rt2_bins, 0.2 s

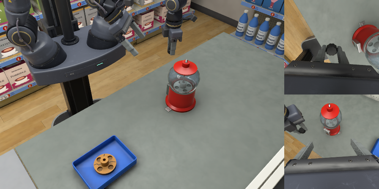R 396 142 1074, 45 46 -77, 71 -70 0, 110. L 360 339 954, 1 -1 -100, 93 -36 1, 32. Base. Camera 1087 -282 1590, -61 39 -70, 54 84 0

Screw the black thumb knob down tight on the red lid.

0 128 128 128 128 128 128 0 132 127 164 129 129 190 210 128 128 128
